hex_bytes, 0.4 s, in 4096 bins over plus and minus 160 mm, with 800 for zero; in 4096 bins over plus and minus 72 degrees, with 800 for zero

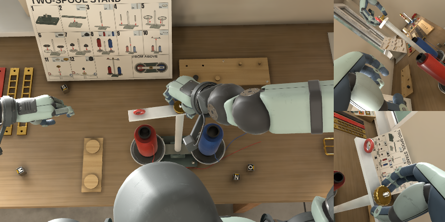R 24 772 294, 0 100 0, -66 0 75, 34, tips 12 16 104, 21 62 105, 6 63 106, -8 36 47. L -257 862 298, 41 91 10, -88 42 -21, 23, tips 14 -14 91, 14 -64 91, 5 -36 62, -8 -34 55. Base. Camera 1935, -1 94 35, 100 1 0

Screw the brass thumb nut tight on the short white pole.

8058078007F97FE2BB96680A8108007F37FD8018008008008017F18407FD805801800800800B52800800800800800800800800800800800800800800800
